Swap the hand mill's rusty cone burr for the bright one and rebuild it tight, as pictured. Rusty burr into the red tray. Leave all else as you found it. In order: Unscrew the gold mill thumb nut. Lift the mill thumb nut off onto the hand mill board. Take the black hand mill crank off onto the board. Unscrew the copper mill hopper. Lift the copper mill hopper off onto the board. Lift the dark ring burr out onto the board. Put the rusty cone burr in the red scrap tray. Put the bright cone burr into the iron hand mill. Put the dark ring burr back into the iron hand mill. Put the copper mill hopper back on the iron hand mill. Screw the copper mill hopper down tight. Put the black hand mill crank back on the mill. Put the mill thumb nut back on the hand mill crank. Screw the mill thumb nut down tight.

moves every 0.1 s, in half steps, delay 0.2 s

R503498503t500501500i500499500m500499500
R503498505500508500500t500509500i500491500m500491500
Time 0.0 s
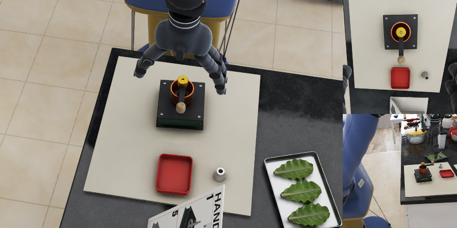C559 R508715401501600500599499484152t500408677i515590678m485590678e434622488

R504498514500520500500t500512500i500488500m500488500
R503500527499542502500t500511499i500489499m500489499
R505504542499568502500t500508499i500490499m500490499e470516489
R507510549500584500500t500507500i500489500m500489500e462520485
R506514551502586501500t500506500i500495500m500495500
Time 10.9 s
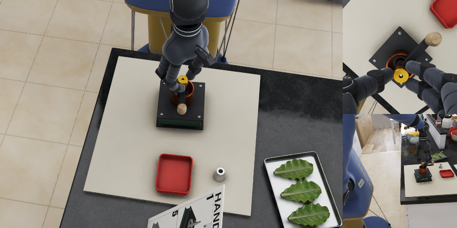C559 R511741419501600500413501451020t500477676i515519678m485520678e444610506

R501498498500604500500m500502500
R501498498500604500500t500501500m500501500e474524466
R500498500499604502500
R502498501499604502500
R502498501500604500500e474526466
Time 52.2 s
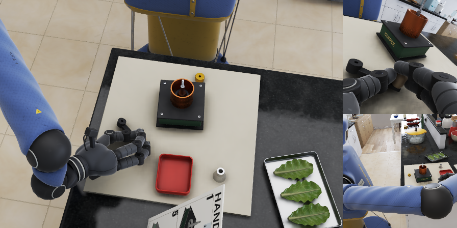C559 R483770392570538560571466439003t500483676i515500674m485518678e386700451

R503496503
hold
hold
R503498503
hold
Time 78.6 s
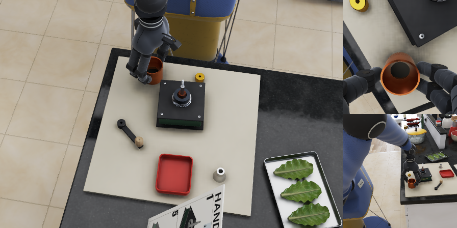C559 R492766446500600500438500422052t500461677i515536678m485535678e404628494

R516408485t500493500i500507500m500508500e513468543
R532396464t500496500i500505500e532468533
R550404437e556474506
R561422418e577480482
R568440411
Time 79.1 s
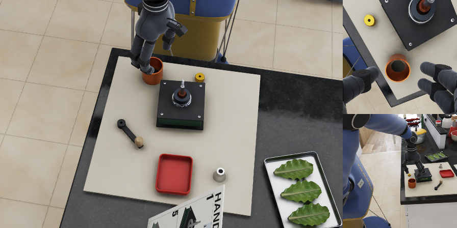C559 R496747441500600500438500422065t500455677i515543678m485542678e407622503

R563458417
R550478435
R534492455
R519498479
R508498494
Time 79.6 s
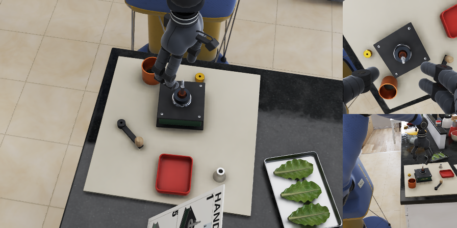C559 R510735421500600501438500422066t500455677i515543678m485543678e426619496

hold
hold
R503520503t500504500i500495500m500496500
R503540500t500505500m500495500
R503552500t500505500i500495500m500495500
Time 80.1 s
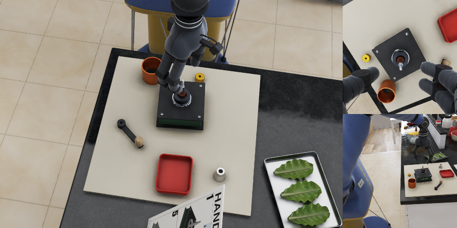C559 R512735419500600500438500422066t500455677i515543678m485543678e429619494

R502552501500502500500t500505500i500494500m500495500
R502552504t500505500i500494500m500494500
R503550503t500505500i500494500m500494500e500518473
R503546503t500505500i500494500m500494500e503516476
R502536501t500505500i500494500m500494500e499516477
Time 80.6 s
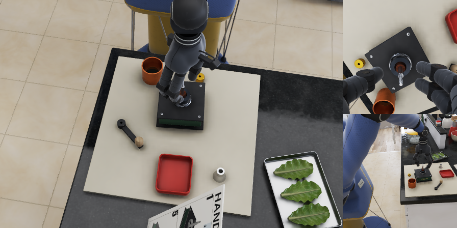C559 R512750419500600500437500422050t500462677i515535678m485536678e428624487

R502526501t500505500i500494500m500494500e496516480
R502516501t500505500i500494500m500494500
R503506503t500505500i500494500m500494500
R503500503t500502500i500494500m500494500
Rt500502499i500498499m500498499
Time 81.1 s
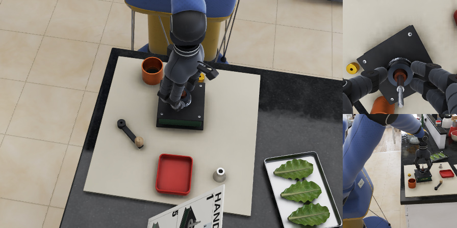C559 R512758419500600500437500422035t500469677i515526679m485527678e428628483

Rt500505498i500496498m500497498
Rt500508498i500494498m500495498
Rt500509498i500493498m500494498
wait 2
R503492503
R503474503
R503452503
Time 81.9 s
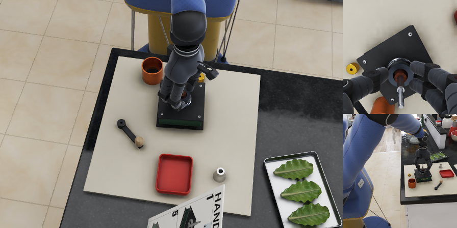C559 R512758419500600500437500422032t500471677i515525678m485526678e428628482

R503430503
R502416501
R502412501
R507420498
R521442479500504503500
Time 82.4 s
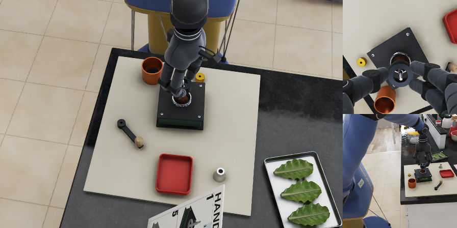C559 R512742419500600500437500422032t500471677i515525678m485526678e427623489

R540470455502510501500
R559506432500516500500
R569538419499520502500
R566572422499520502500
R556592437497520500500e554562417
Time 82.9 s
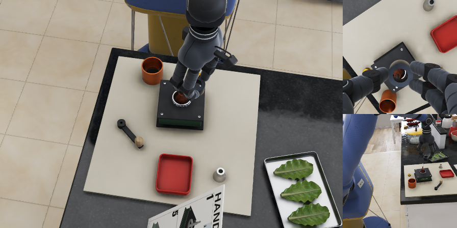C559 R521734408500600500431500428032t500471677i515525678m485526678e438621489

R540606455498520499500e531566423
R527608473497520500500
R513594488497518500500
R507570498496514499500
R503544503
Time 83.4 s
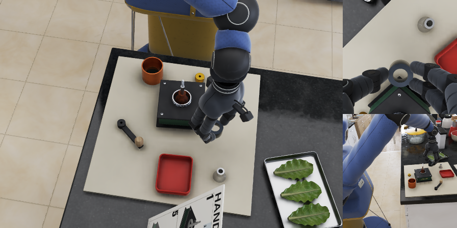C559 R532760394499600501419500442032t500471677i515525678m485526678e452636469

R503526503498502499500
R503514503
R502510501
hold
R502500501
